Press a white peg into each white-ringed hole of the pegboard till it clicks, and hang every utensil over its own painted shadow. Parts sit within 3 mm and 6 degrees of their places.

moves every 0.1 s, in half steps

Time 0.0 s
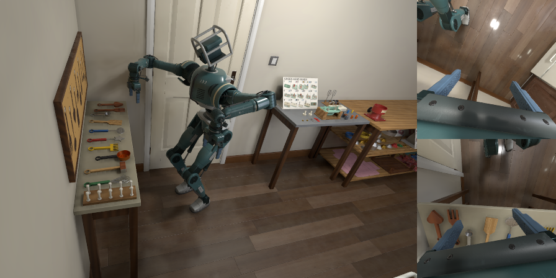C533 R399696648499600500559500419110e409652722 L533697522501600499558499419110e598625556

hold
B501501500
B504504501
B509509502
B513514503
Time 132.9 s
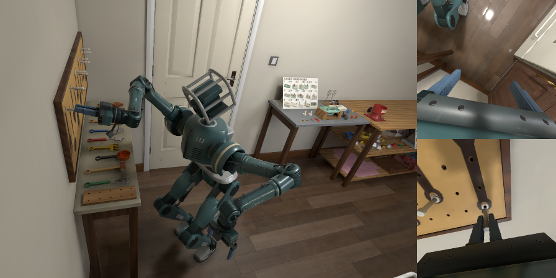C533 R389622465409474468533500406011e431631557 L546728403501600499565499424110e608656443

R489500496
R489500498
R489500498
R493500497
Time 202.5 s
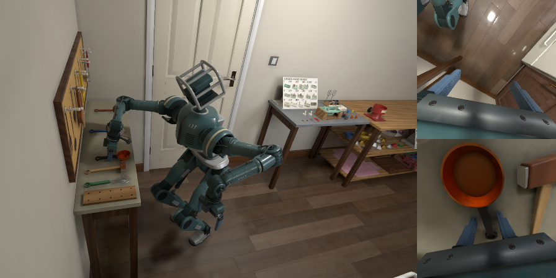C533 R392738534480598493530500405044e392689612 L534728435501600499565499424110e596656475

hold
hold
R500504500502502498460
R500500500502502498460
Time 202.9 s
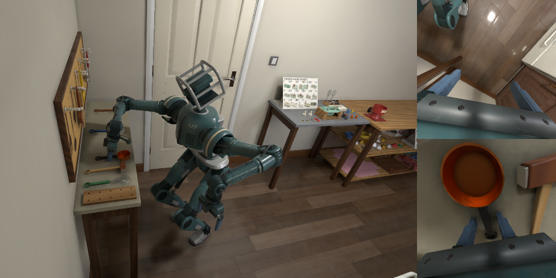C533 R392738534480598494530500405040e392689612 L534728435501600499565499424110e596656475

R500500500500500500460
hold
hold
hold
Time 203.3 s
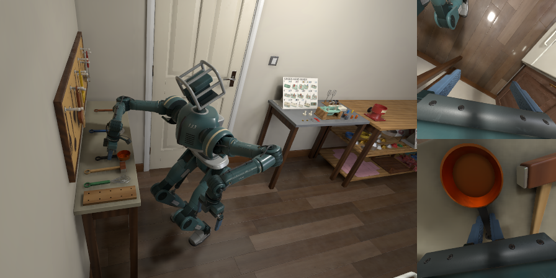C533 R392738534480598494530500405016e392689612 L534728435501600499565499424110e596656475

hold
hold
R500484500
R498468500
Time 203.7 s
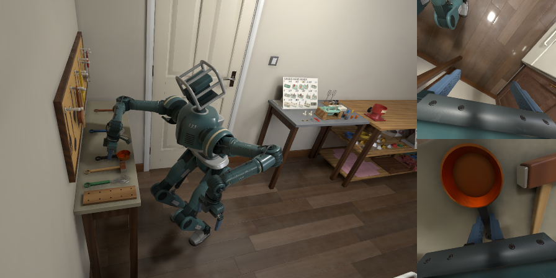C533 R392737534480598494530500405015e392689612 L534728435501600499565499424110e596656475

R498448502499500504500
R500434510498498511500e500466510
R497418533491496524500e502462538
R494408559485492538500e507464570
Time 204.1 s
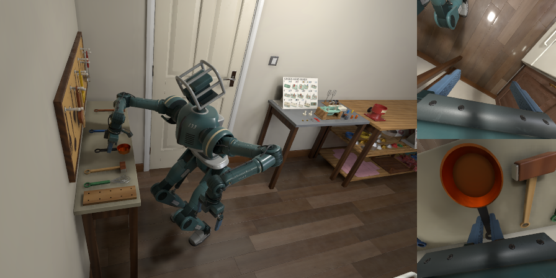C533 R391724537472595490531500405015e392683615 L534728435501600499565499424110e596656475

R487406576483492546500e512468598
R480406582482492549500
R469402576480494551500
R461398567480494551500
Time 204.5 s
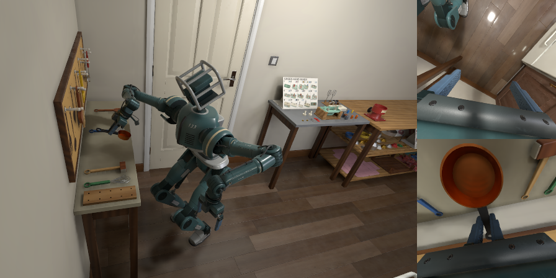C533 R387704553442577475537499407015e397678636 L534728435501600499565499424110e596656475

R455394557480496551500
R451392549478498552500
R448394544478500552500
R449396541478500552500
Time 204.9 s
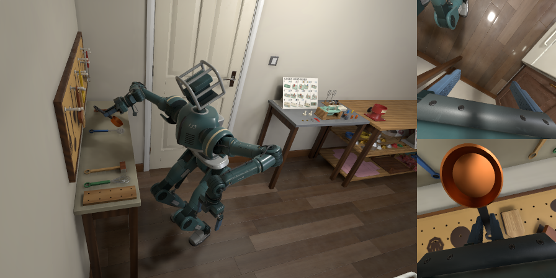C533 R377682564419546465539499408015e404679653 L534728435501600499565499424110e596656475

R452398543478502552500
R455400548478504552500
R461408555478506552500
R468418564480506551500
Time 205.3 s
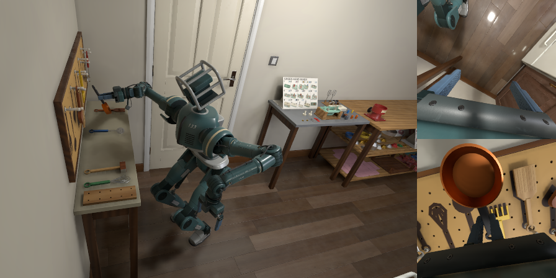C533 R369663573408513462538499407015e414682665 L534728435501600499565499424110e596656475

R473438565483506546500
R474460559486506540500
R467480538488504531500
R459490517491504524500
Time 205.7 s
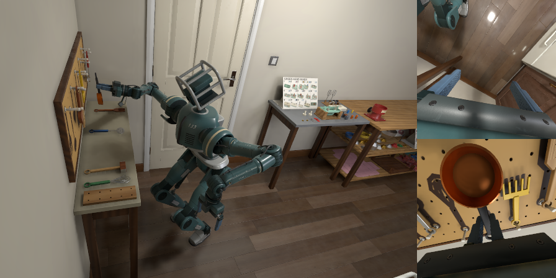C533 R363652586408479467534500406015e425685675 L534728435501600499565499424110e596656475

R457498501495502515500
R464500493
R480500494
R493498497500502502500
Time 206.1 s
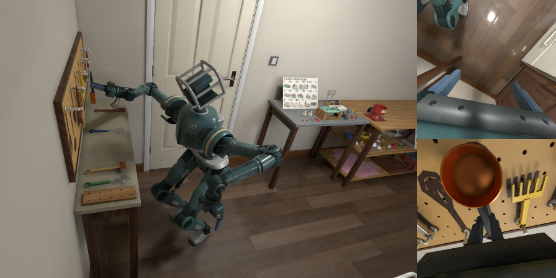C533 R355652586410470469533500406015e423685674 L534728435501600499565499424110e596656475

hold
hold
R491498496
R482500494500500502500
